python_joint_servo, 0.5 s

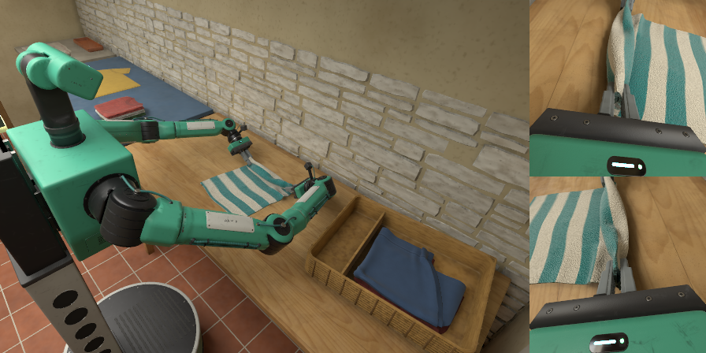R joints 61 27 -61 45 119 -75 90, 759 -179 31, 0 83 -55, 100 0 0, 9. L joints 62 21 -63 49 116 -67 98, 759 73 36, 0 -83 -55, -100 0 -1, 10. Torso joints 616. Base. Camera -72 -829 915, 56 55 -62, 72 -70 4
right.servo_j([1.070, 0.475, -1.057, 0.785, 2.071, -1.302, 1.579])
right.gripper.move(0.009)
left.servo_j([1.076, 0.362, -1.096, 0.850, 2.019, -1.174, 1.703])
left.gripper.move(0.010)
torso.move(0.616)
base.move(0.000, 0.000, 0.000)

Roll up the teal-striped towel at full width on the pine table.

right.servo_j([1.056, 0.612, -1.039, 1.089, 2.056, -1.247, 1.753])
right.gripper.move(0.005)
left.servo_j([1.090, 0.504, -1.120, 1.136, 2.013, -1.120, 1.871])
left.gripper.move(0.000)
torso.move(0.617)
